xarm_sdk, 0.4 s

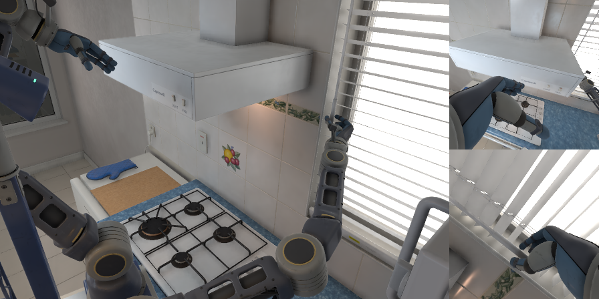R 940 99 648, 22 94 26, 97 -23 0, 12, tips 13 22 104, 13 57 105, 5 36 62, -9 34 55. L 285 260 859, 48 -59 -65, -67 -73 17, 81, tips 13 10 103, 18 -89 104, 3 -89 105, -11 -90 102. Camera 151 -556 1041, 45 76 -47, 86 -50 1
right.set_servo_cartesian([940.0, 98.7, 647.9, -0.2, -75.1, -103.1])
right.set_gripper_position(122)
right.move_thumb(12.6, 22.3, 104.3)
right.move_index(12.6, 56.6, 105.4)
right.move_middle(5.1, 36.3, 62.1)
right.move_ring(-8.6, 33.9, 55.4)
left.set_servo_cartesian([284.5, 259.8, 858.7, 165.2, -48.1, -31.3])
left.set_gripper_position(850)
left.move_thumb(12.6, 10.3, 103.3)
left.move_index(17.8, -89.0, 104.3)
left.move_middle(3.4, -89.5, 105.3)
left.move_ring(-10.6, -90.1, 102.1)

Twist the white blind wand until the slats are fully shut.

right.set_servo_cartesian([939.9, 99.0, 648.3, -0.2, -75.1, -103.2])
right.set_gripper_position(32)
right.move_thumb(12.6, 28.2, 104.4)
right.move_index(13.2, 48.7, 105.5)
right.move_middle(5.1, 36.6, 61.6)
right.move_ring(-8.6, 33.3, 54.7)
left.set_servo_cartesian([284.6, 259.9, 858.7, 165.2, -48.2, -31.4])
